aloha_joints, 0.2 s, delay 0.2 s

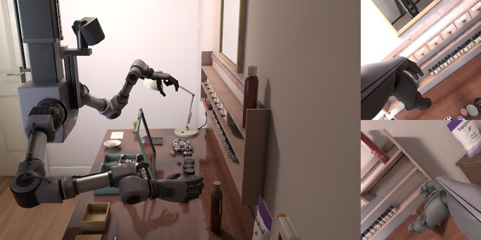R joints 0 68 104 96 -15 57, 585 -443 284, 53 83 -17, 84 -53 0, 76, tips 15 1 125, 25 92 125, 5 92 125, -15 92 122, -37 90 109. L joints 34 47 129 43 -89 25, 539 381 392, 42 -2 -91, -91 6 -42, 60, tips 15 -9 124, 24 -84 125, 5 -84 125, -11 -40 66, -27 -38 59. Torso joints 458. Base. Camera 498 -1562 882, 5 95 -32, 100 -5 0
[0.586, 0.823, 2.245, 0.752, -1.549, 0.443, 0.62, 0.015, -0.009, 0.124, 0.024, -0.084, 0.125, 0.005, -0.084, 0.125, -0.011, -0.040, 0.066, -0.027, -0.038, 0.059, 0.004, 1.190, 1.822, 1.678, -0.262, 0.995, 0.79, 0.015, 0.001, 0.125, 0.025, 0.092, 0.125, 0.005, 0.092, 0.125, -0.015, 0.092, 0.122, -0.037, 0.090, 0.109, 0.458, 0.000, 0.000, 0.000]

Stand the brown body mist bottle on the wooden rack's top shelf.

[0.587, 0.823, 2.244, 0.751, -1.549, 0.442, 0.62, 0.015, -0.009, 0.124, 0.024, -0.084, 0.125, 0.005, -0.084, 0.125, -0.011, -0.040, 0.066, -0.027, -0.038, 0.059, 0.203, 0.850, 1.544, 1.751, -0.517, 0.568, 0.79, 0.015, 0.001, 0.125, 0.024, 0.092, 0.125, 0.005, 0.092, 0.125, -0.014, 0.092, 0.122, -0.038, 0.092, 0.108, 0.458, 0.000, 0.000, 0.000]
